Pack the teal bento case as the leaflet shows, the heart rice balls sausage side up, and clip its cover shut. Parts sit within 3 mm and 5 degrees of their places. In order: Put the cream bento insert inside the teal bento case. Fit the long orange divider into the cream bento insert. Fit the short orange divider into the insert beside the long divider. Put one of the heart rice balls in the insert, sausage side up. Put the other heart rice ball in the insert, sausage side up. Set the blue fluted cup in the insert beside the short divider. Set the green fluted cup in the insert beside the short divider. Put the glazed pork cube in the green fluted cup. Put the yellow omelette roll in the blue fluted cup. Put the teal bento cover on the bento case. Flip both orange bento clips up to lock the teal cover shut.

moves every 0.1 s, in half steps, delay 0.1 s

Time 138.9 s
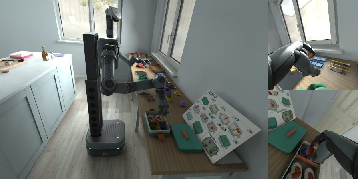C528 R563632426512599501506500400014t517525623i525566625m506544572r487540565e468592429 L555616646567574505453547426037t517491624i527417625m506456574r487460567e434573665

hold
hold
R481510488500506500500 B500500500
R459524477500512500500
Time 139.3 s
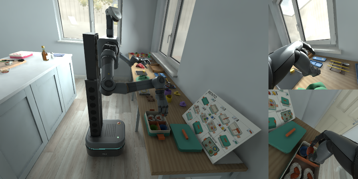C528 R562632425512599501506500400014t517525623i525566625m506544572r487540565e467592428 L556617646567574504452547426037t517491624i527417625m506456574r487460567e435573665

R438536467501518501500
R432544462501522501500
R449544471500516503500
R471540482499510501500e479500503
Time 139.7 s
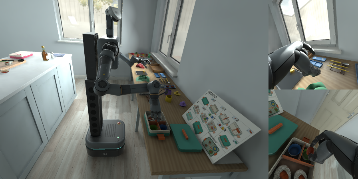C528 R549641418511599500493501400014t517525623i525566625m506544572r487540565e457593429 L556616646567574504452547426037t517491624i527417625m506456574r487460567e435573665

R488524492
R497510497
hold
hold
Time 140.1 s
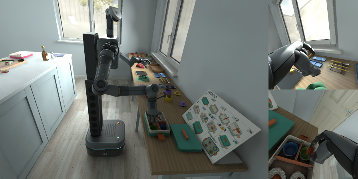C528 R547645416511599499490500401014t517525623i525566625m506544572r487540565e454593430 L556617646567574504452547426037t517491624i527417625m506456574r487460567e435573665

hold
hold
hold
R501500501
